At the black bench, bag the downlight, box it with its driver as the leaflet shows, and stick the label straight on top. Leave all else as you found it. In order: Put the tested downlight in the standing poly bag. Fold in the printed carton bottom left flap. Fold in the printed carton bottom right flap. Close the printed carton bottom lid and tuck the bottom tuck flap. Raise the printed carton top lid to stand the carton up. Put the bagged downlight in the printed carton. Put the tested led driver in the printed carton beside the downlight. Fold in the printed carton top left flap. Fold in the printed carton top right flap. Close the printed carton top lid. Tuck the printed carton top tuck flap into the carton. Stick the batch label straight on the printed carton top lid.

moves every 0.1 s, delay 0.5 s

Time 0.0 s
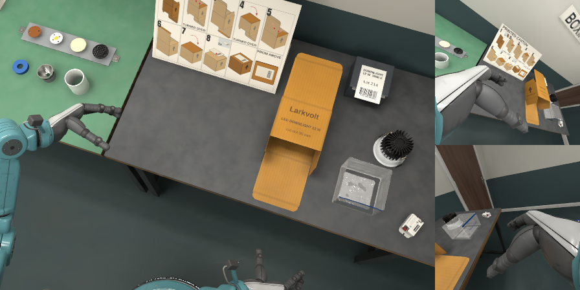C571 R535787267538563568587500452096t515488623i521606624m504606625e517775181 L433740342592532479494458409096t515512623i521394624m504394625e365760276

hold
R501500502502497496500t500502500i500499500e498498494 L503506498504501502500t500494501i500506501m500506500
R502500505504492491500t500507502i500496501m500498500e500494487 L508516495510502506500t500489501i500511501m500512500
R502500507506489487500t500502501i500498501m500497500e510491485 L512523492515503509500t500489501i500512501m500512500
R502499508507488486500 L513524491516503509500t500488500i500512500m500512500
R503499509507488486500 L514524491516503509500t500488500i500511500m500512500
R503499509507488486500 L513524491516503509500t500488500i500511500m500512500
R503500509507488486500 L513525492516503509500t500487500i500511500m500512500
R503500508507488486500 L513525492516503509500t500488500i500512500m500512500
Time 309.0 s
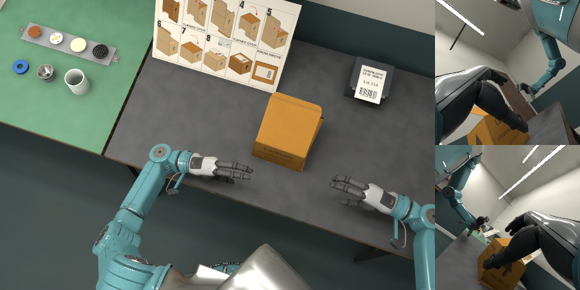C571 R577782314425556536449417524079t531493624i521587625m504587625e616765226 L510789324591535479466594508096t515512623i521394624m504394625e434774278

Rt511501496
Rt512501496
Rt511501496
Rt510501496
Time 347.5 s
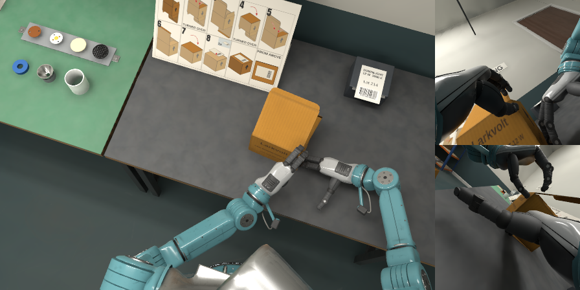C571 R569819337464591520420459543054t619518557i520586625m507587626e604761254 L552785337563538568474593472030t515475624i521431625m504430625e453781264

Ri502497501m495493503
Ri502496501m497493503
Ri502496501m500493503
Ri500498500m504494503
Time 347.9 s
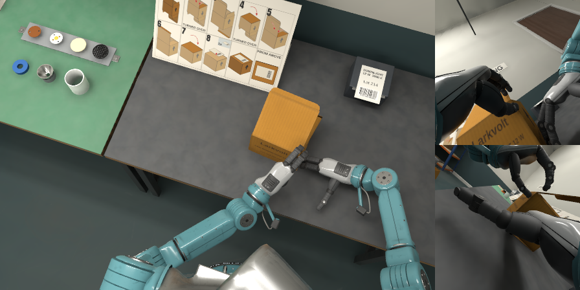C571 R569820336464591519419459543055t619518557i521588625m504588623e603761254 L552785337563538568474593472030t515475624i521431625m504430625e453781264

Ri499500499m506495502
Ri497502498m506496501
Ri498503499m506496499
Ri499502500m504497498
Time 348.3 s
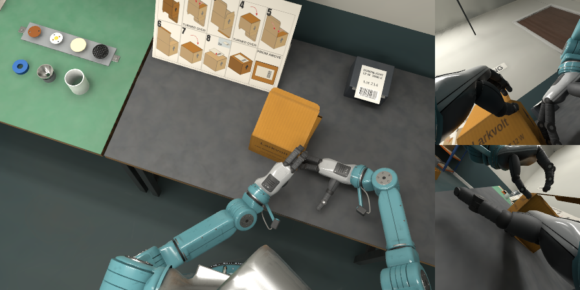C571 R568819336464591520419459542053t619518557i523585626m501586625e604761254 L552785337563537568475593473030t515475624i521431625m504430625e453781264

Rm502498497
Rm498498497
Rm495496498
Ri501499500m494494500
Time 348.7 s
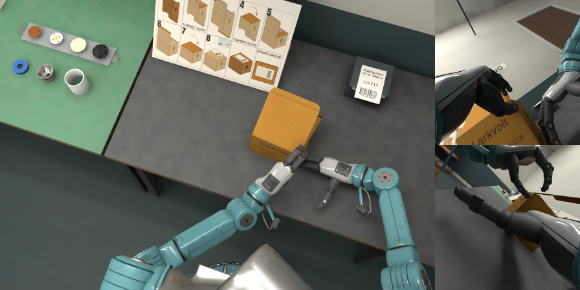C571 R569819337464591520420459543054t619518557i521586625m506587627e604761254 L552785337563538568474593472030t515475624i521431625m504430625e453781264

Ri502498501m495493502
Ri503497501m496493503
Ri502497501m498493503
Rm500493503
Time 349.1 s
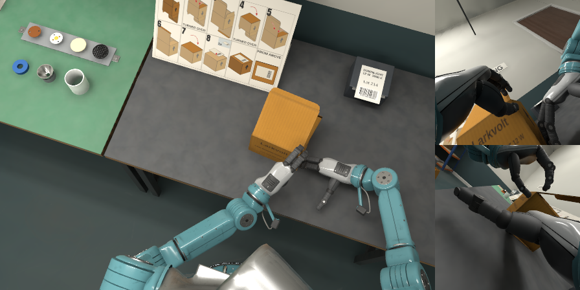C571 R569820336464591520419459543055t619518557i520588625m506588623e603761254 L552785337563538568474593472030t515475624i521431625m504430625e453781264

Ri499499500m503495503
Ri498501499m506496502
Rm506497500
Rm506498498
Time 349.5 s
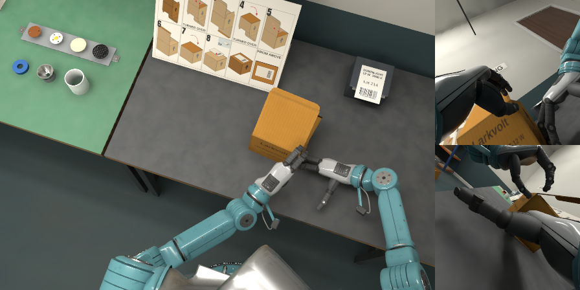C571 R568819336464591520419459542053t619518557i523586626m501586625e604761254 L552785337563537568475593473030t515475624i521431625m504430625e453781264

Ri500501500m504499497
Ri500501500m501499497
Rm497497498
Ri500501500m494495500
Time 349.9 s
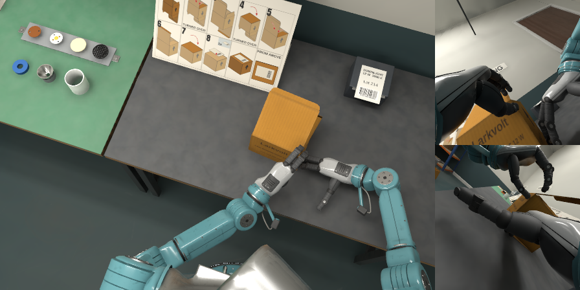C571 R569819337464591520419459542053t619518557i521585625m505587627e604761254 L552785337563538568474593472030t515475624i521431625m504430625e453781264

Ri501499501m494494502
Ri501498501m495493503
Ri501497501m496493503
Ri501497500m497493503
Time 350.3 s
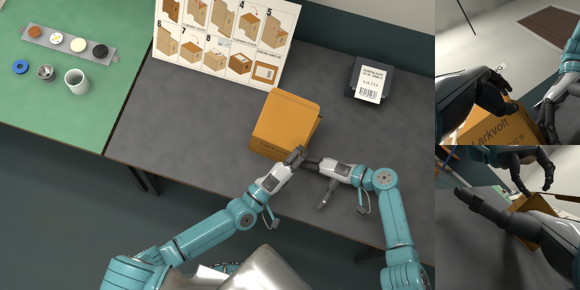C571 R569820336464591520419459543055t619518557i521588625m508588623e603761254 L552785337563538568474593472030t515475624i521431625m504430625e453781264

Ri500499500m500494503
Ri499501499m503495502
Rm505496500
Rm506497498
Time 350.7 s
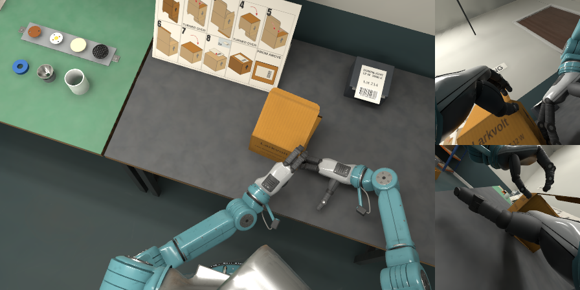C571 R568819336464591519419459542054t619518557i522587626m502586625e604761254 L552785337563537568475593473030t515475624i521431625m504430625e453781264

Rm506499497
hold
Rm501497498
Rm497495499
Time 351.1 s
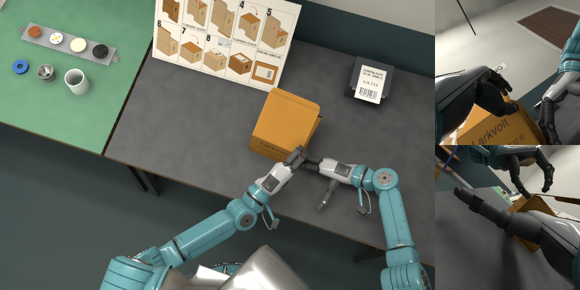C571 R569819336464591520419459542053t619518557i521586625m503587627e604761254 L552785337563538568474593472030t515475624i521431625m504430625e453781264

Ri501499501m494493501
Rm494492502
Ri502498501m494493503
Ri501498501m495493503
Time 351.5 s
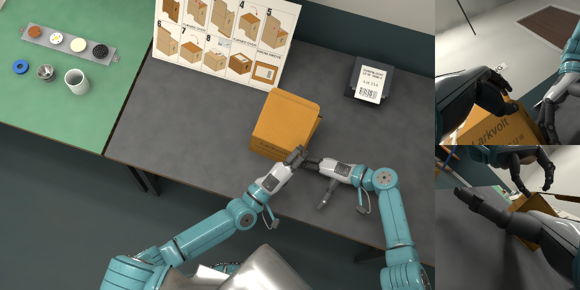C571 R569820336464591520419459543055t619518557i521587625m508589624e603761254 L552785337563538568474593472030t515475624i521431625m504430625e453781264

Ri500498500m497493503
R501505500i499500499m501494502
R501502500m504495501
R501499500m506496498
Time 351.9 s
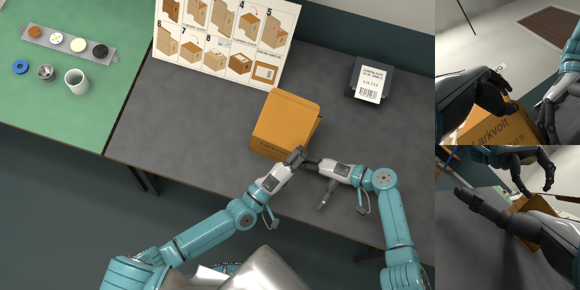C571 R568819336464591519419459542054t619518557i522587626m503587625e603761254 L552785337563537568475593473030t515475624i521431625m504430625e453781264

R500496499i500501500m506499498
R496496500500503501500m506503497
R491499503502507505500m501504498
R490502504503508505500m498502500e497507491
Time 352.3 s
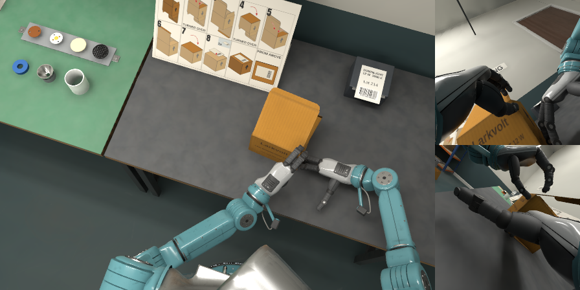C571 R568819336464591520419459542053t619518557i521586625m502586627e604761253 L552785337563538568474593472030t515475624i521431625m504430625e453781264

R493502503502505503500m496501501
R497502501m496501501
R498503501 L498500501500501500500
R499504501 L496500503
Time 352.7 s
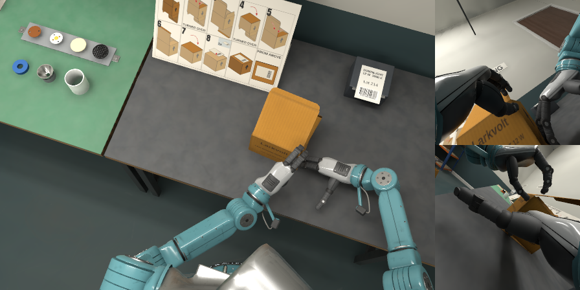C571 R567818337463590521422457546054t619518557i522587625m508586624e604763251 L552785337563538568474593472030t515475624i521431625m504430625e453781264

R500505500 L495500504500502500500
R500505500m501500500 L494500504500502500500
R500505500 L494500503500502500500
R500506500i499500500 L495501503500502500500
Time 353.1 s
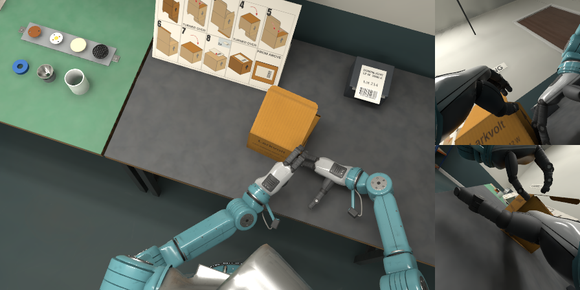C571 R565819337462589525425455548054t619518557i522587625m504587625e603764250 L552785338563538568474593473030t515475624i521431625m504430625e452781264

R500507500m501499500 L496501503500502500500
R500508499i498499500m501498501 L497501503
Ri498498500m501496501
R499507499i499496500m500495502 L500500501
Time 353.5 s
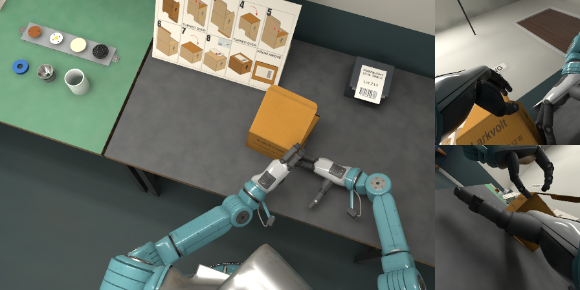C571 R565820338461589525425454548054t619518557i522587625m504588625e602764251 L550785339565538566474593473030t515475625i521431625m504430625e449780267

R499507499i500495500m500494502
Ri501495500m499493502
Ri502496501
Ri503497501m498494501
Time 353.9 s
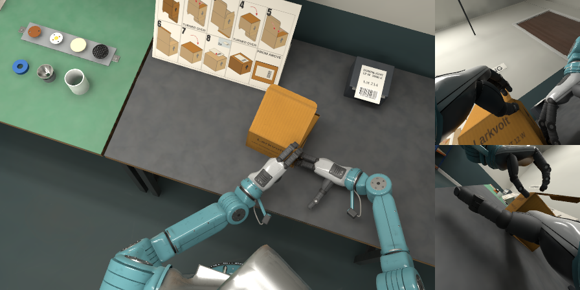C571 R565820338461588526426453548055t619518557i520588625m505588625e602764251 L548785340566538565473593474030t515475625i521431625m504430625e447780269

Ri503500501m498496501
Ri503501500m498497500
Ri501503499m498498499
Ri499504498m499498498
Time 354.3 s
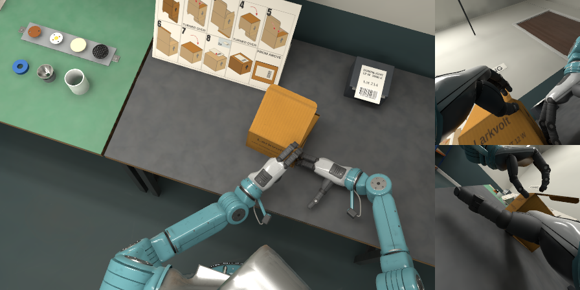C571 R564820338460588526426452548053t619518557i521585625m505586626e602764251 L548785340566538565473593474030t515475625i521431625m504430625e447780269

Ri496503498m499498498
Ri494502499m501497499
Ri493499500m502496501
Ri496496501m503494503
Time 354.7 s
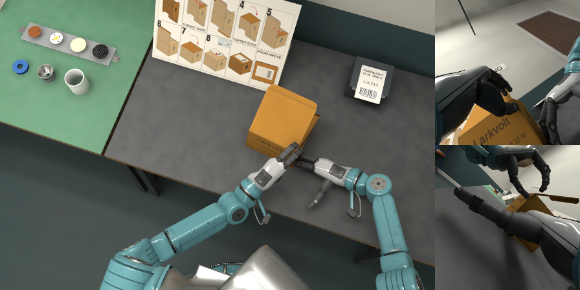C571 R564820338460588526426452547054t619518557i524587626m503587626e602764251 L548785340566538565473593474030t515475625i521431625m504430625e447780269

Ri501497501m502493503
Ri504498501m502493503
Rm501493503
Rm500493502
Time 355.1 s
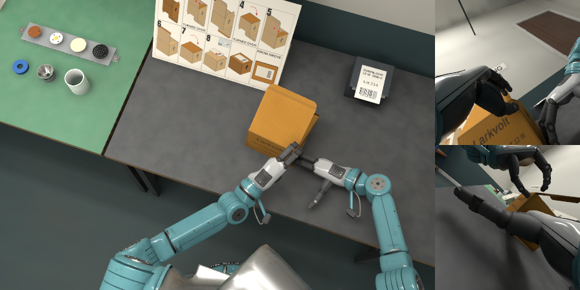C571 R564820338461588526426453548056t619518557i518589624m504588623e601764251 L548785340566538565473593474030t515475625i521431625m504430625e447780269

Ri501500500m498493501
Rm497494500
Rm497494498
Rm497496498
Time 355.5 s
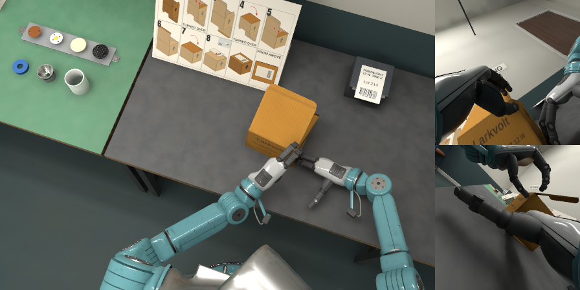C571 R565820338460588526426452548054t619518557i519587625m505587626e602764251 L548785340566538565473593474030t515475625i521431625m504430625e447780269

Rm498497497
Rm499497498
Ri501499500m501496499
Ri501497500m503496501
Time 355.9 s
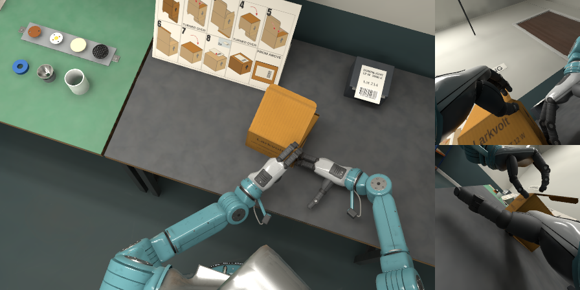C571 R564820338460588526426452547054t619518557i521586625m503586626e602764251 L548785340566537565473593474030t515475625i521431625m504430625e447780269

Ri501495501m505495503
Ri500493501m506493503
Ri498492501m505493503
Rm503493502
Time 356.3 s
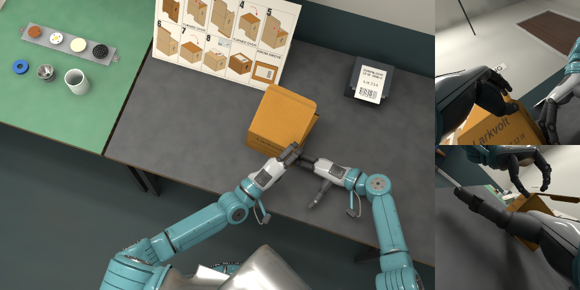C571 R564820338460588526426453547055t619518557i521589625m502587623e601764251 L548785340566538565473593474030t515475625i521431625m504430625e447780269

Ri497494499m499494501
Ri497497499m496494500
Ri498499498m494495498
Ri500505499m494496498
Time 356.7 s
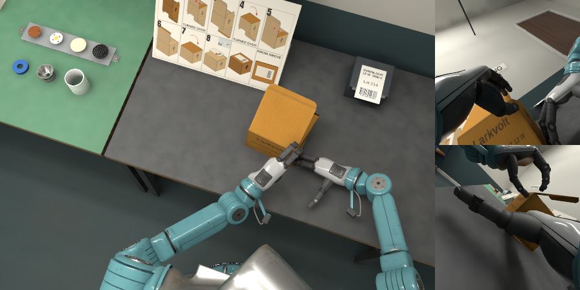C571 R565820338460588526426452548054t619518557i522586626m507587626e601764251 L548785340566538565473593474030t515475625i521431625m504430625e447780269

Ri504508499m494496497
Ri506509500m496495498
Ri507506501m499493499
Ri506500501m504491501
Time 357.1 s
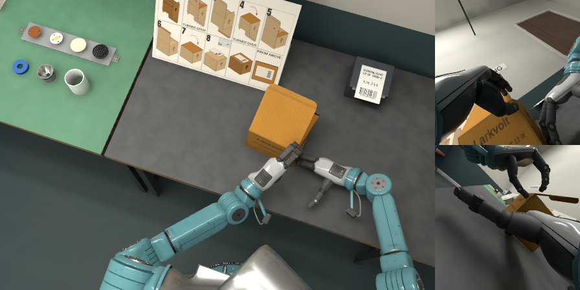C571 R564820338460588526426452548052t619518557i518583625m505587626e601764251 L548785340566537565473593474030t515475625i521431625m504430625e447780269

Ri499497501m506493503
Ri496495500m506493503
Ri495497500m506493503
Rm505492502
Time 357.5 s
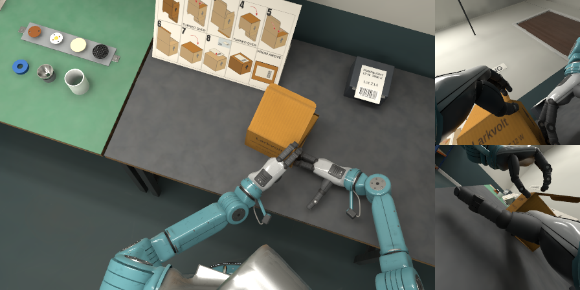C571 R564821338460588526426453547057t619518557i524592625m500588623e601764251 L548785340566538565473593474030t515475625i521431625m504430625e447780269

Rm503491501
Rm500490500
Rm497489498
Rm495490498
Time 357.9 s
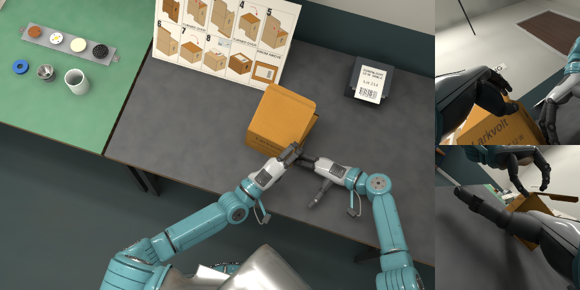C571 R565820338461588527426453548055t619518557i522588625m505588626e602764251 L548785340566538565473593474030t515475625i521431625m504430625e447780269

Rm495491498
Rm495491497
hold
Rm499490498
